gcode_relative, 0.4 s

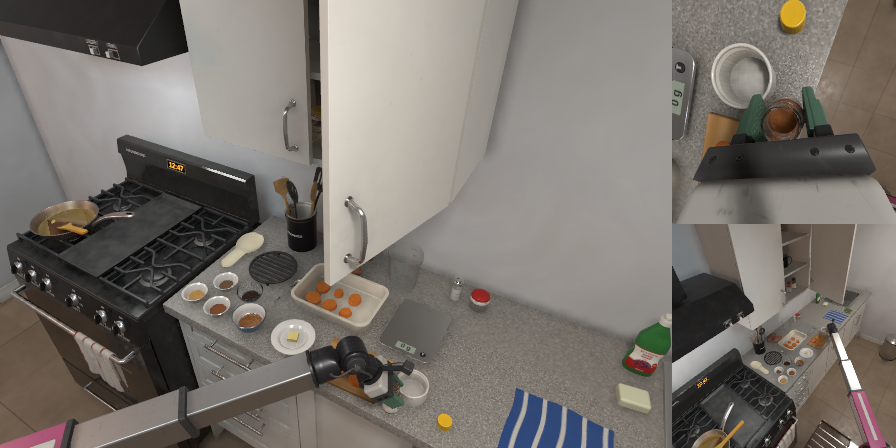R 715 -839 80, 27 -56 -78, -90 -43 0, 43. Camera 63 -1042 1098, 70 41 -58, 50 -86 0

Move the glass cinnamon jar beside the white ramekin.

G91 G1 X0.2 Y0.4 Z-13.5 A0.0 B0.0 C0.0 S32.5
